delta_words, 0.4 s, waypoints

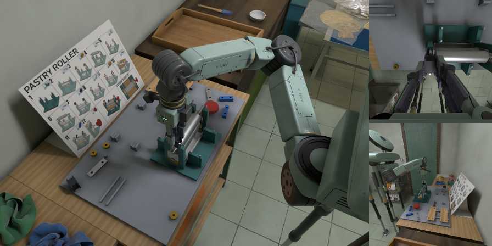R -30 660 491, 0 100 0, 46 0 89, 23. Camera 845, 0 77 63, 100 0 0

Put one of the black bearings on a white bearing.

R down 7 close 10
